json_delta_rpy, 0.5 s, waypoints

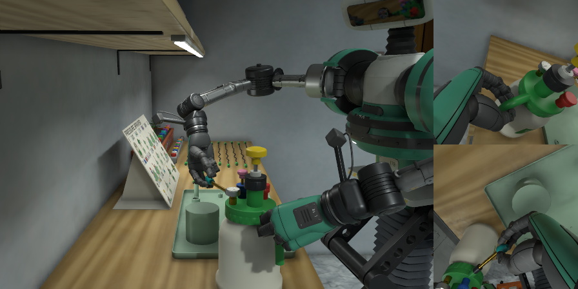R 475 -74 196, -28 90 -34, 10 -32 -94, 9, tips 15 36 124, 23 60 125, 6 59 125, -10 43 56, -22 42 51. L 388 198 179, -2 -82 -57, -98 -9 17, 12, tips 15 -33 124, 24 -60 125, 7 -59 125, -10 -42 56, -22 -42 51. Base. Camera 622 859 474, -17 -96 -20, -98 17 1

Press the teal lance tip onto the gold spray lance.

{"right": {"position": {"x": -2.0, "y": 4.4, "z": -3.9}, "rotation": {"roll": 2.3, "pitch": 0.8, "yaw": 0.3}, "grip": 0.00, "thumb": {"thumb_x": 1.0, "thumb_y": 11.5, "thumb_z": -3.9}, "index": {"index_x": -1.4, "index_y": -8.3, "index_z": -2.8}, "middle": {"middle_x": -0.2, "middle_y": -5.0, "middle_z": -2.0}, "ring": {"ring_x": -0.5, "ring_y": -0.5, "ring_z": 0.4}, "little": {"little_x": 0.7, "little_y": -0.9, "little_z": 0.8}}, "left": {"position": {"x": 0.0, "y": -0.1, "z": 0.6}, "grip": 0.00, "thumb": {"thumb_x": 1.8, "thumb_y": -13.1, "thumb_z": -4.1}, "index": {"index_x": -2.0, "index_y": 7.6, "index_z": -3.0}, "middle": {"middle_x": -0.7, "middle_y": 6.5, "middle_z": -3.1}, "ring": {"ring_x": -0.1, "ring_y": -0.2, "ring_z": -0.1}, "little": {"little_x": 0.3, "little_y": 0.0, "little_z": -0.1}}, "base": {"forward": 0.0, "left": 0.1, "turn_left": 0.0}}
